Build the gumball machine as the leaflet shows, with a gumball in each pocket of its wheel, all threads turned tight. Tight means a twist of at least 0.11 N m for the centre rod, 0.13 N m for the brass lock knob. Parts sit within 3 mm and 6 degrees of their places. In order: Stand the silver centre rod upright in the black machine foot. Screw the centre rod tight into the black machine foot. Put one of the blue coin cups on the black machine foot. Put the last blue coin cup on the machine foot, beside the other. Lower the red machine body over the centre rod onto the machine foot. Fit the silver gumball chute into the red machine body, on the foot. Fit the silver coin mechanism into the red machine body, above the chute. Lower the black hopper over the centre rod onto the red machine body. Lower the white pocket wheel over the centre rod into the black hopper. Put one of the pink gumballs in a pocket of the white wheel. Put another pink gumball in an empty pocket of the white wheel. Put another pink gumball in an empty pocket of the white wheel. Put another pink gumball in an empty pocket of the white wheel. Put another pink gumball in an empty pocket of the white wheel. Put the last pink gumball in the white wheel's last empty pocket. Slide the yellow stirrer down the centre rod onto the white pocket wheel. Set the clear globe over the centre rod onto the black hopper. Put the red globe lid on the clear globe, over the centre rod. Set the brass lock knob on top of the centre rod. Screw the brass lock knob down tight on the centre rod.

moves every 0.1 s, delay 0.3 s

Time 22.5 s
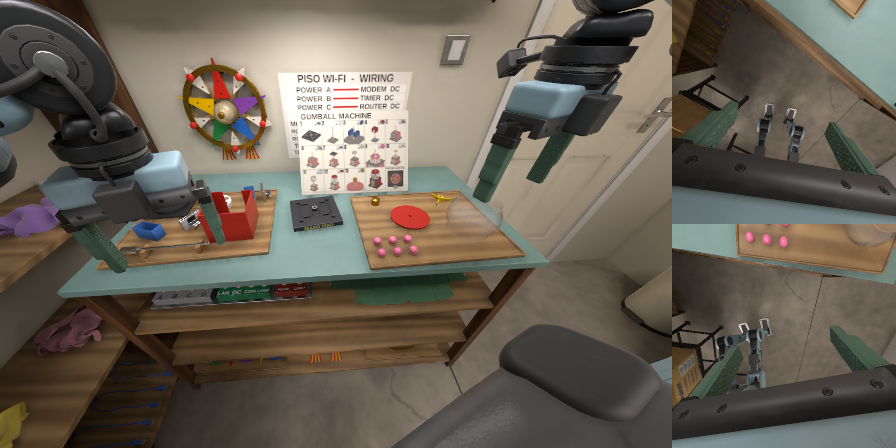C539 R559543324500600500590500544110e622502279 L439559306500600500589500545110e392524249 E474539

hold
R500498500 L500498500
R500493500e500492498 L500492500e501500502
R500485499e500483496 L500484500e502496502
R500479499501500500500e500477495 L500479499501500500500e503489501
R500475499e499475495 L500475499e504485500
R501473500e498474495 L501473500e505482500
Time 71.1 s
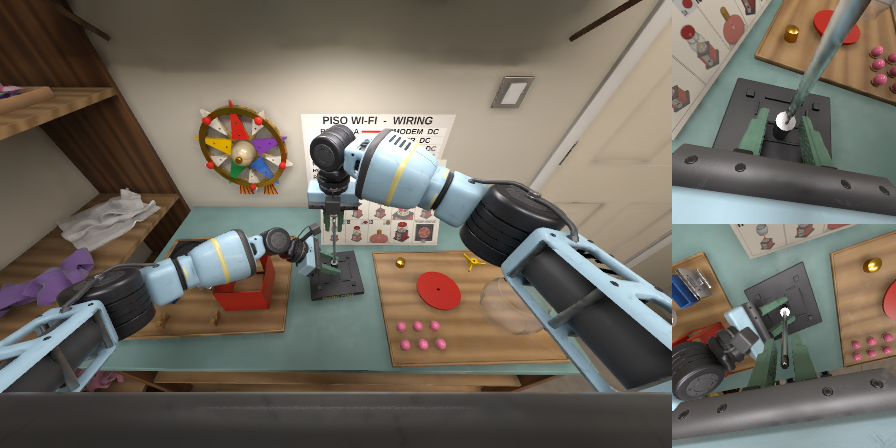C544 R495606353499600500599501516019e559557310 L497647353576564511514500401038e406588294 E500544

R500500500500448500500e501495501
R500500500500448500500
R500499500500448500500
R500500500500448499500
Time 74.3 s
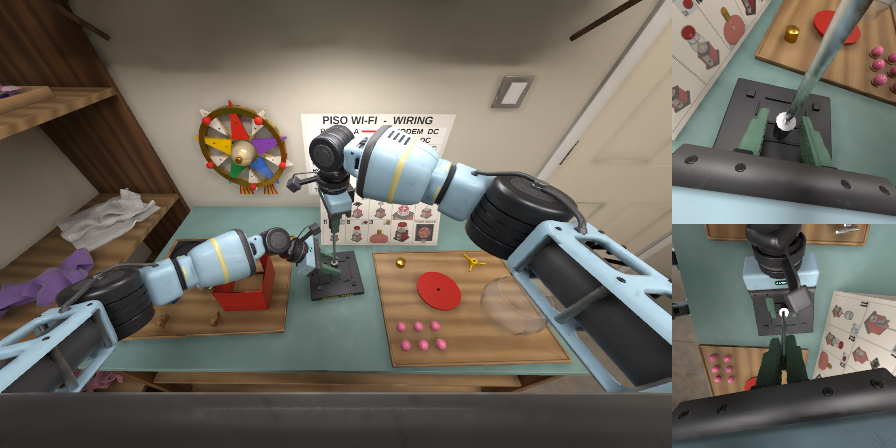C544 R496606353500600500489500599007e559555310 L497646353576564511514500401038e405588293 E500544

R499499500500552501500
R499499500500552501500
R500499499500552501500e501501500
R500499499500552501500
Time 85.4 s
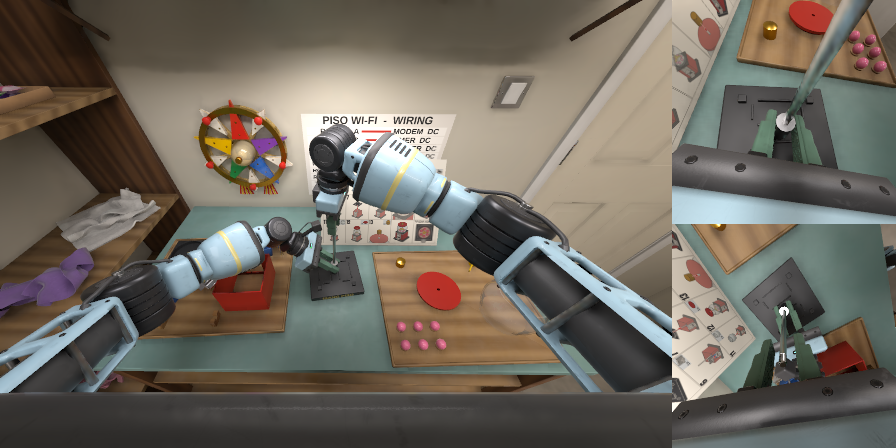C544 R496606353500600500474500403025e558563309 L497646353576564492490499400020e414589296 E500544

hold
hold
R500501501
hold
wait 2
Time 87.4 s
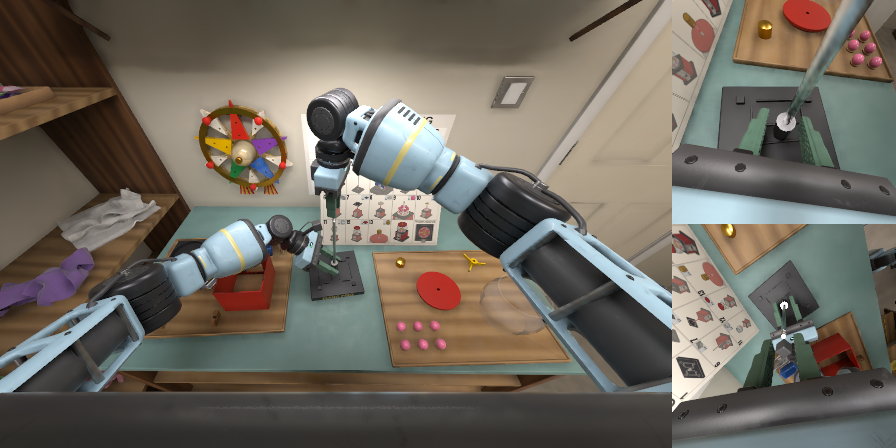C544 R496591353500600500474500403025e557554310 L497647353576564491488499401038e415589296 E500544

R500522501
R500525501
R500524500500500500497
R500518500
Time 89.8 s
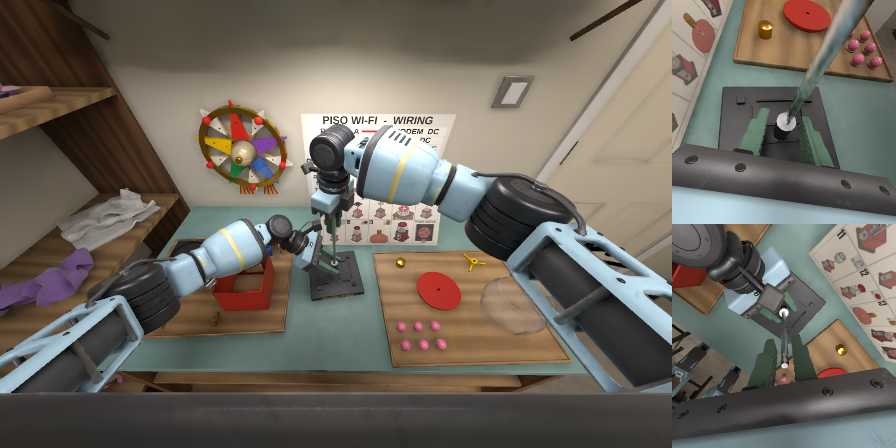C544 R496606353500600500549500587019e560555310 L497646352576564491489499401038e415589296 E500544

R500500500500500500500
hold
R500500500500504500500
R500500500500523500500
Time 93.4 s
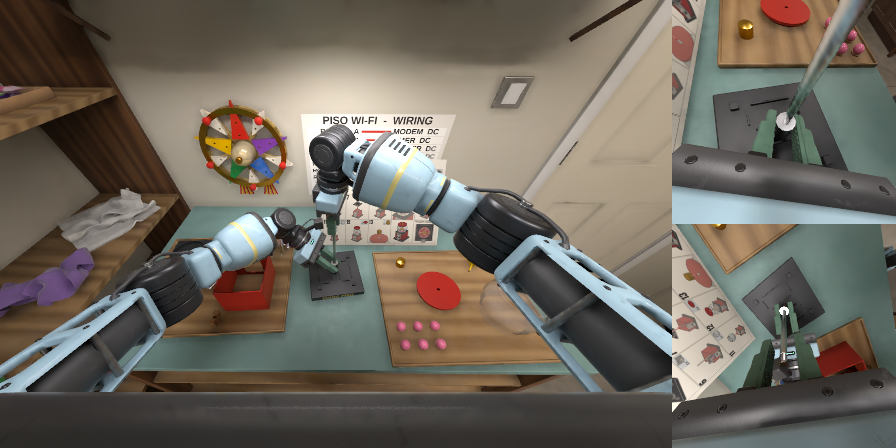C544 R495606353500600500474500403026e557562309 L496647352573564476469499405020e426587300 E500544

hold
R501494500 L500500501500500500518
R500486500
R500474500
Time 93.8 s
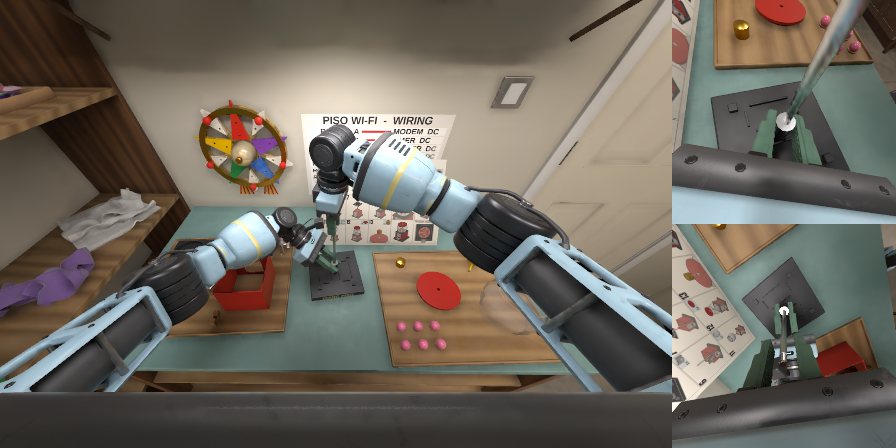C544 R495606353500600500474500403026e558562309 L496647352573564475468500405020e427587300 E500544

R500468499
R500472499
R500482500
R500491500
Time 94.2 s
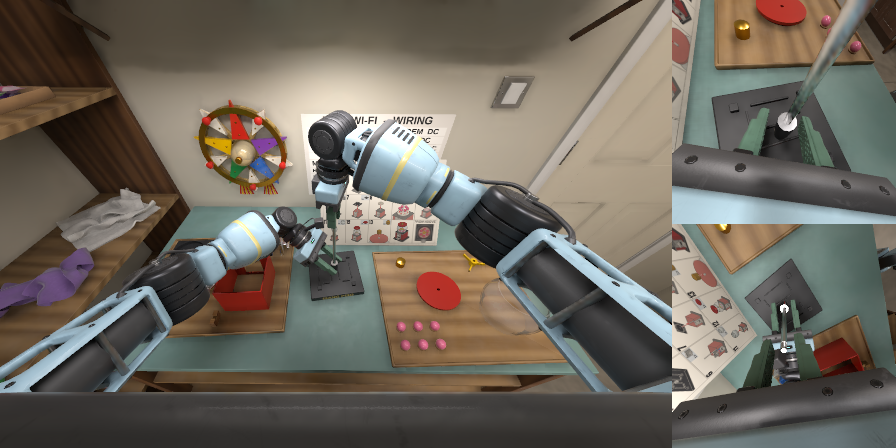C544 R495595353500600500474500403026e557557310 L496647353573564475468500405038e427587300 E500544

hold
hold
hold
R504498502502493501500 L495489502
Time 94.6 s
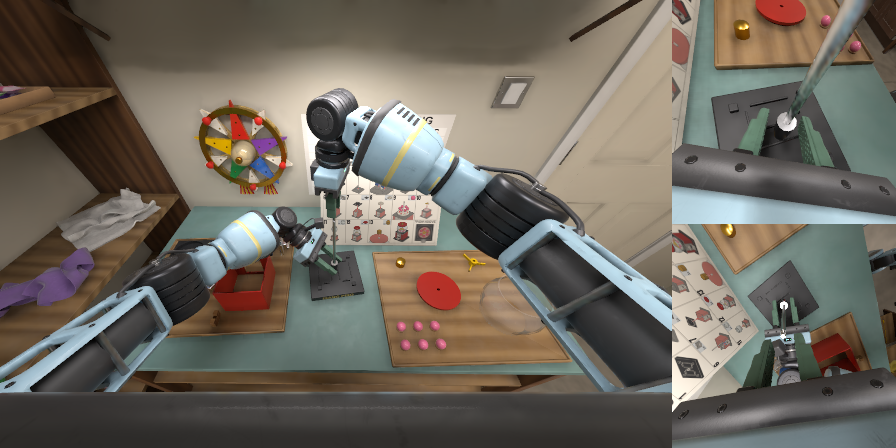C544 R495591353500600500474500403026e556554310 L496647352573564475468499405038e427587300 E500544

R508497504503486502500 L489478504
R510498506503483503500e517498500 L482473507500498502500e476485504
R509501505503482504500 L478476508498496504497e476484504
R509501505504481504500 L479485508495492507500
R509502505504481503500 L484495507493488509500
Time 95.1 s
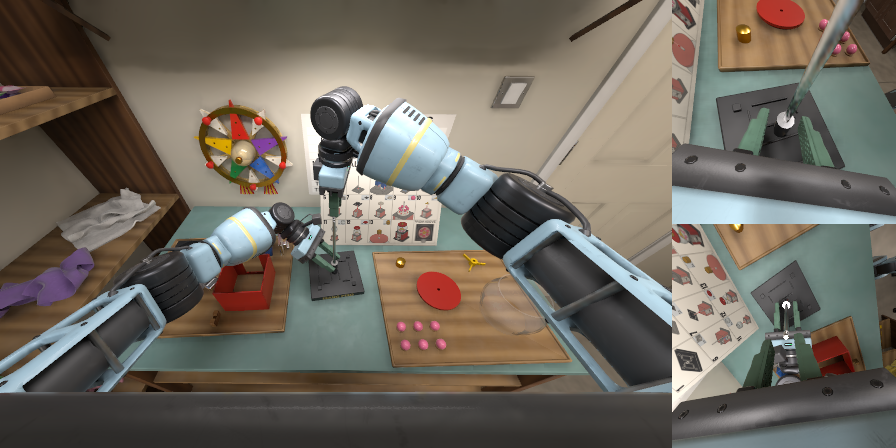C544 R498590354497600503488502401026e561554310 L493640354573564475468499405038e420583301 E500544

R510501505504482503500 L486499507493487510500
R510501505504482503500 L486500506493486511500
R510501505505481503500 L486500506494486511500
R509501505505481503500 L486500506494486511497
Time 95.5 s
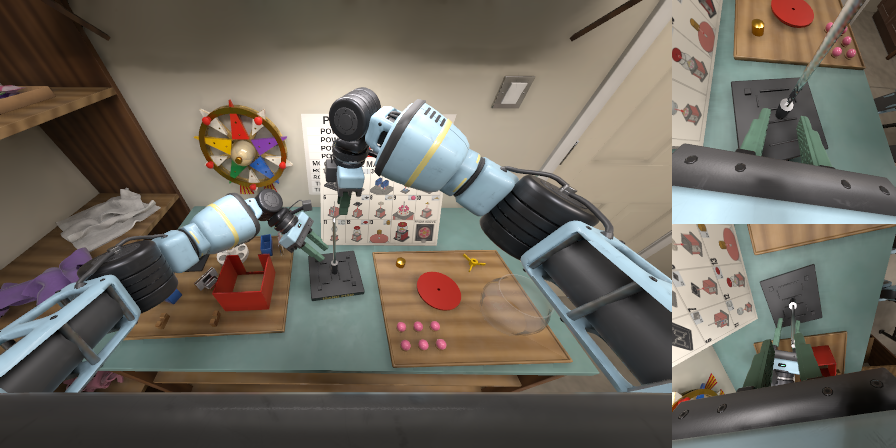C544 R502591356490599507519509402026e568556309 L484635357567572481485488402035e413578301 E500544

R509502505505482502500 L486501507494485510500
R510502506506482502500 L487501507495484510497
R510501505506482502500e517501496 L486501506495484510500e492488501
R510501505506482502500e516500496 L486500506496484509500e492487501
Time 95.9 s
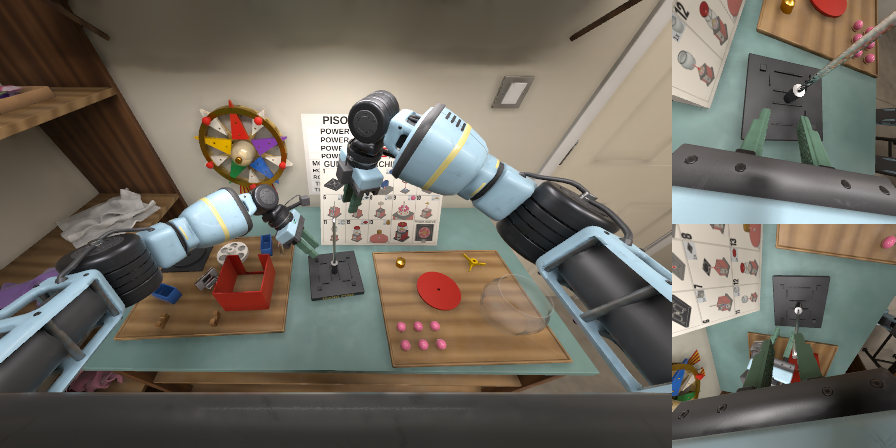C544 R506591358484598511542517411026e575558308 L479635360559580487507479402032e409574301 E500544

R509501505507482502500 L486501506496484508500e493489501
R509501505507482502500 L486502506496483508497
R510501505507483501500 L485501507497483508500
R510501505508483501503 L486500507497483508500
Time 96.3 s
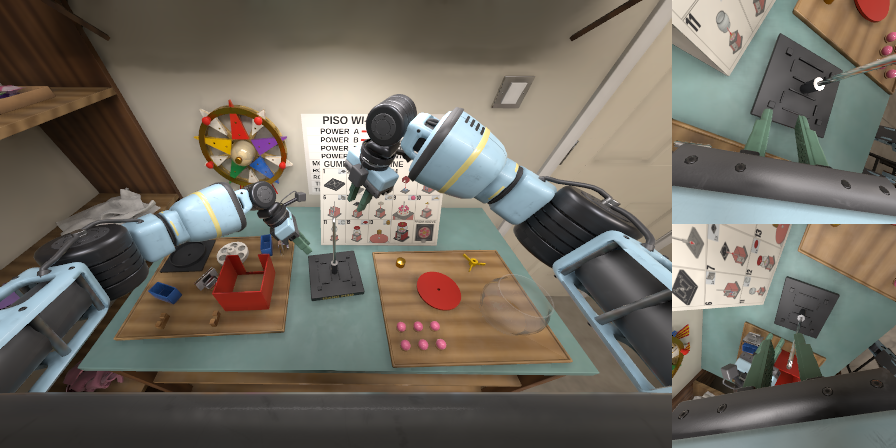C544 R510592361477596515564526428026e582559306 L473635362550587495534475409030e406569302 E500544

R509501505508482501500 L486501506498483508500
R510501505508482501500 L486501506498483507497
R509501505508483501500 L486501506499482506500
R509501505508483500500 L486500507499482506500
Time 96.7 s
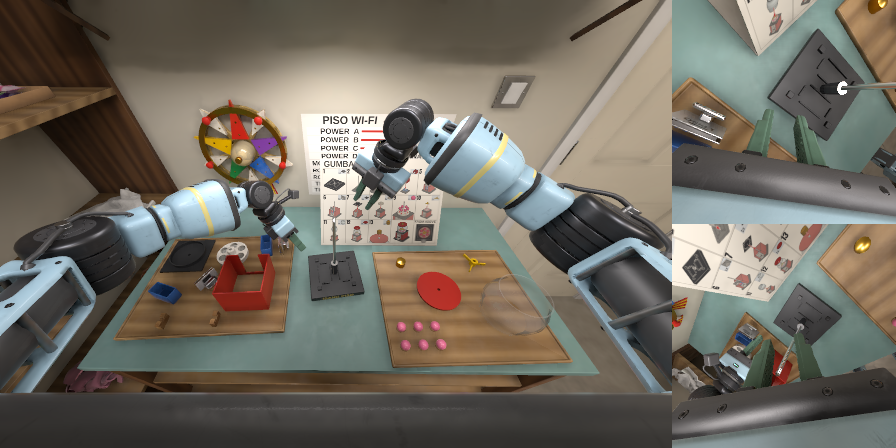C544 R515592363471594519580535451029e588560304 L467636365539592502559477423027e404566302 E500544

R510500506509483500500 L485500507500482506500
R510501506510483500500 L486501506500482506500e498490501
R510501505510484500500 L486501506501482506500
R509501505510484500500 L486500507501482505497
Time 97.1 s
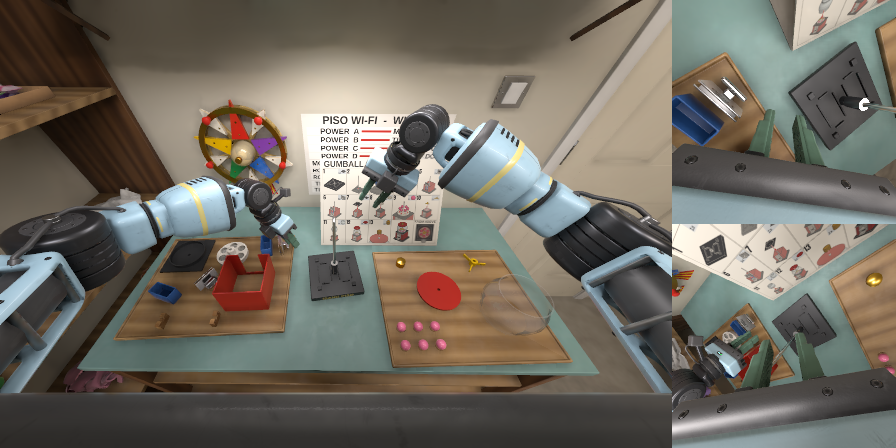C544 R519593365464591522590540482029e593562302 L459636368527596511582483445024e402563302 E500544

R510501505510484500500e512501493 L485500507502481504500
R509501505510483500500 L485500506502481504500
R510500505511484500500 L486500506503482504500
R510501505511484500500 L486501506503482504500
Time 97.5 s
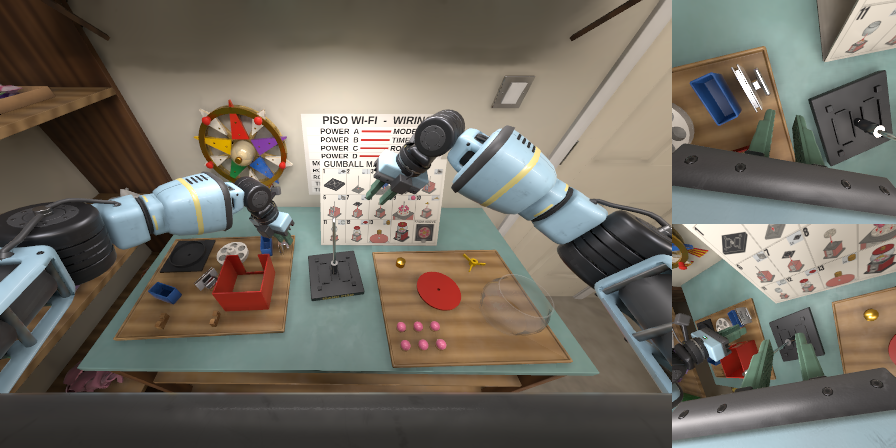C544 R523593368459587525591541508029e598564299 L454636371517597518593490466021e401559302 E500544

R510501505511484499500 L486499507504482503500
R509500505512485499500 L485499507505482503500
R509501505512485499500 L485500506505482502500
R510501505512485498500 L488500505504483502500e500496501
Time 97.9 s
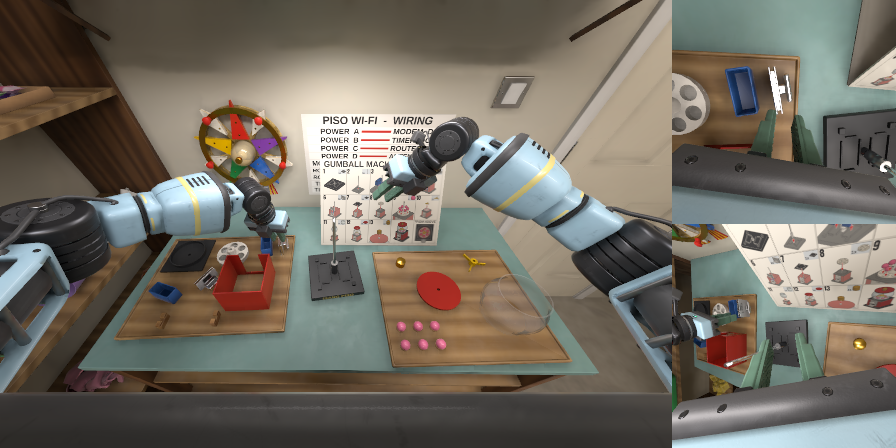C544 R527594370452583528586537536029e602565297 L448636373505597525600496493021e400558302 E500544

R510500506513486498500 L491500504503488502500e502496502
R510501505513486498500 L495500502502493501500
R510500505513486499500 L497499502501496500500
R510501505513486499500
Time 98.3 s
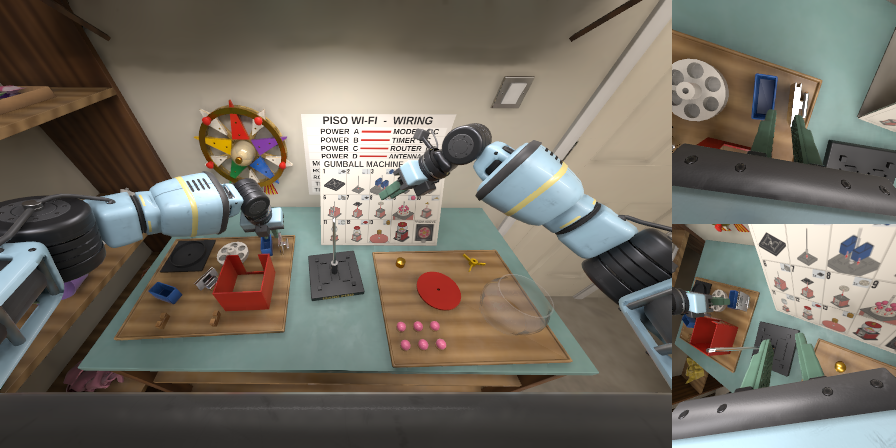C544 R532594372447579532575526561029e605567294 L442636376494595532598500518021e400557302 E500544

R509500505513486498500
R508500504512487498500
R506500503509490499500
R504501502505494500500
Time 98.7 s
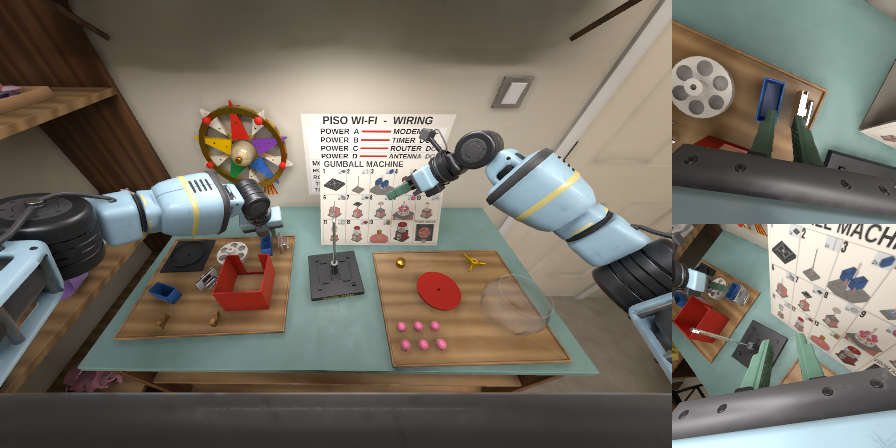C544 R536594374441573535558508581029e608570291 L440636376493594533597500523021e400557302 E500544

R502500501502497500500
R501500500
hold
hold
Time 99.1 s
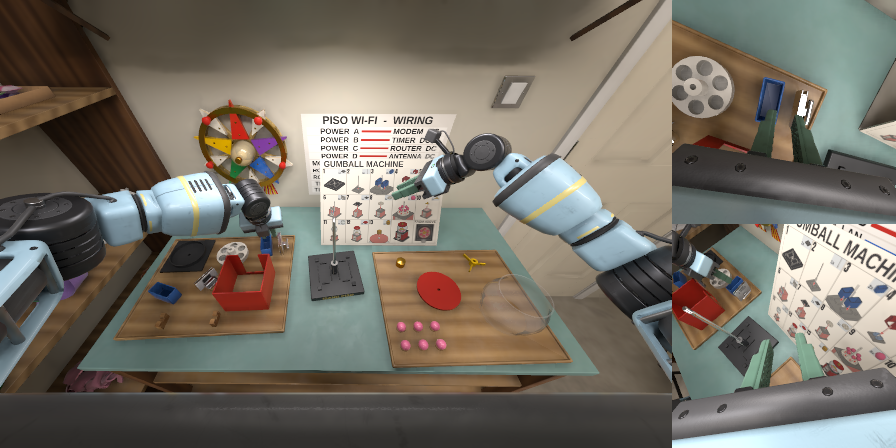C544 R538594375438570535549500587029e609571290 L441636376493594533597500523021e400557302 E500544

L499505500
L497512501
L496521503
L495526504500501500500
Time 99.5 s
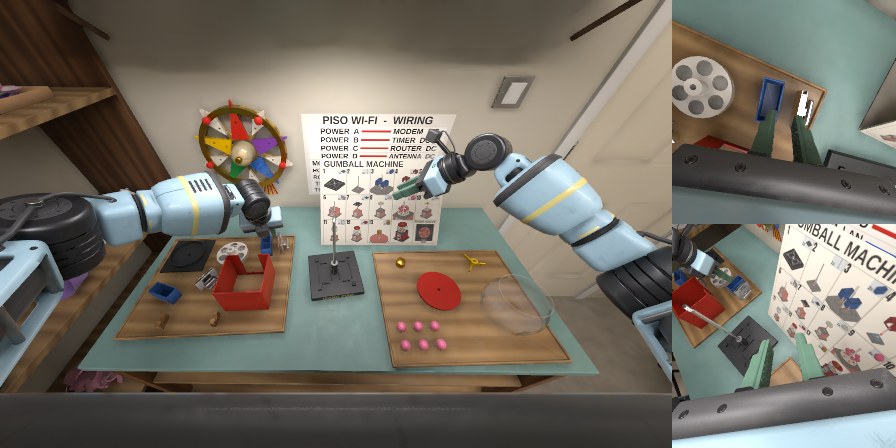C544 R538594375438570535549500587029e609571290 L440638376493594533597500523021e400557302 E500544

L496526503
L498522502
L500516501
L500510500
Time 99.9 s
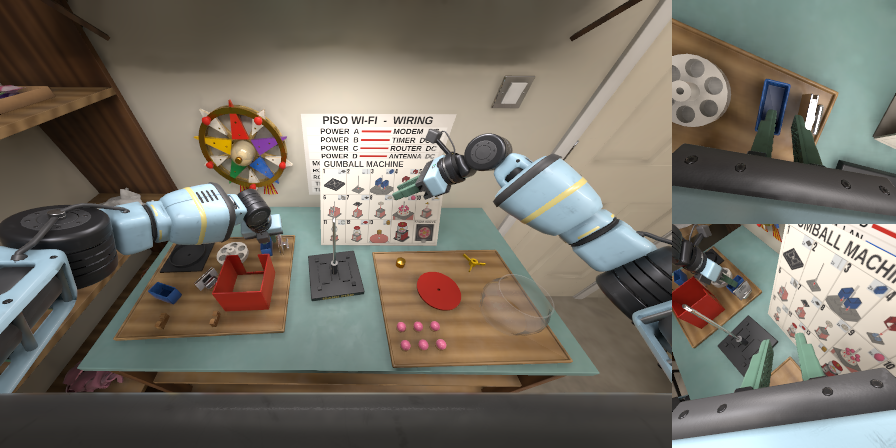C544 R538594375438570535549500587029e609571290 L438648378493594532597500522021e403564302 E500544

hold
hold
L500500500500500500479
hold
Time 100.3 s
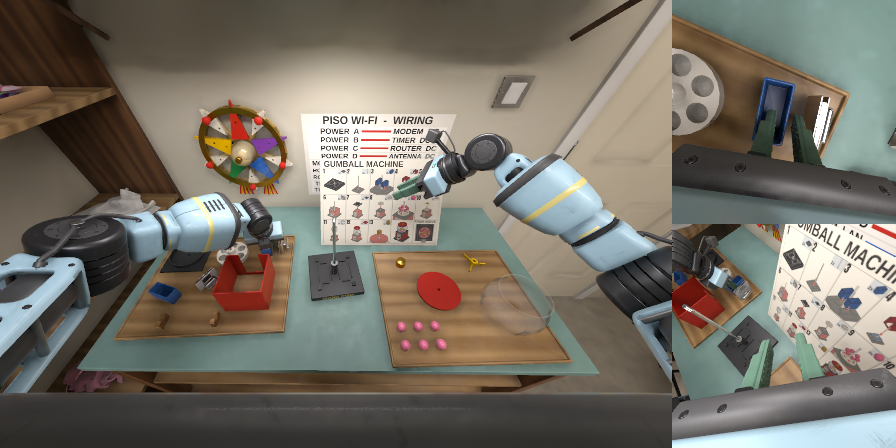C544 R538594375438570535549500587029e609571290 L438652378493594533597500522021e404567302 E500544

hold
hold
hold
hold
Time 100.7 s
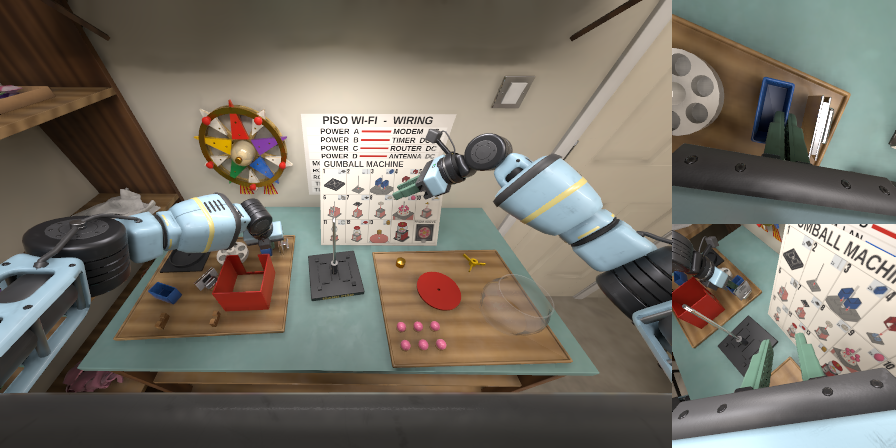C544 R538594375438570535549500587029e609571290 L438652378493594533597500522002e404567302 E500544

L501492500e499492501
L502483500
L510473501
L521468501500501500500
L531463502
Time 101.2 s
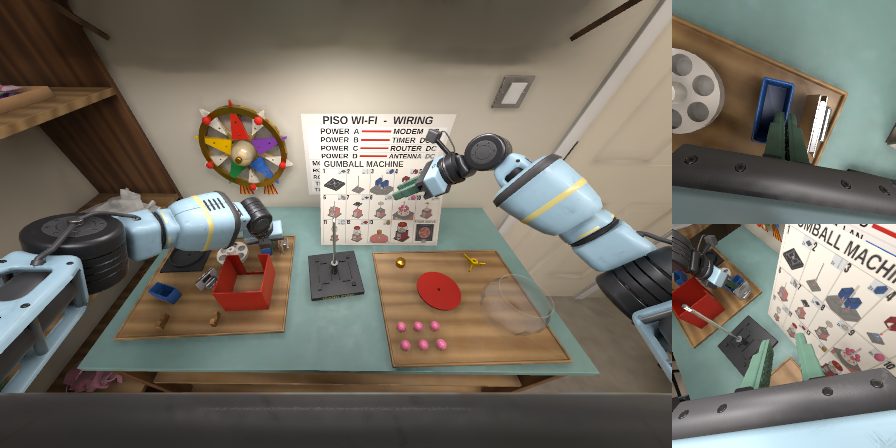C544 R538594375438570535549500587029e609571290 L439647378493594533597500522002e404564302 E500544

L537462502e518480509
L540462501500501501500e522479509
L539462501e524481508
L539462502499501500500e526482507
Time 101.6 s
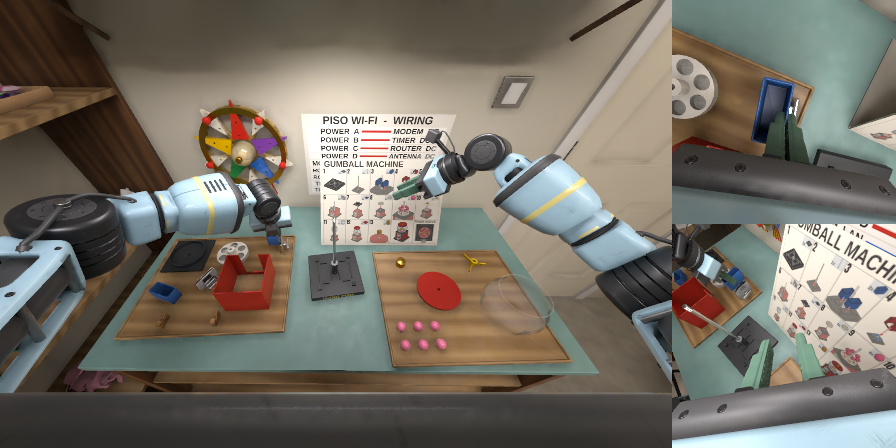C544 R538594375438570535549500587029e609571290 L451633379493594533598499522002e408556305 E500544

L539463502
L541466500500501500500
L542469498500502500500
L544476495
